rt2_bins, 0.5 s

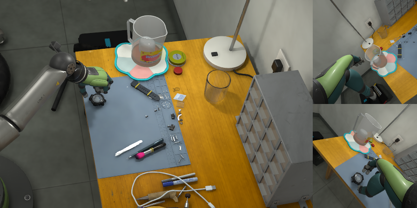R 535 33 804, 0 0 -100, 89 46 0, 43, tips 15 18 124, 23 76 126, 6 76 125, -10 40 66, -22 39 60. L 575 280 980, 0 0 -100, -100 -3 0, 96, tips 15 12 123, 21 -106 124, 4 -106 125, -13 -107 122, -28 -104 102. Camera 565 -1006 2131, 10 59 -80, 99 -5 9

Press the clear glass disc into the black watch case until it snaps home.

0 118 123 107 128 128 128 139 128 128 128 128 128 128 128 128 128 128 128 128 128 128 128 128 128 128 128 128 128 0 128 128 128 128 128 128 128 128 128 128 128 128 128 128 128
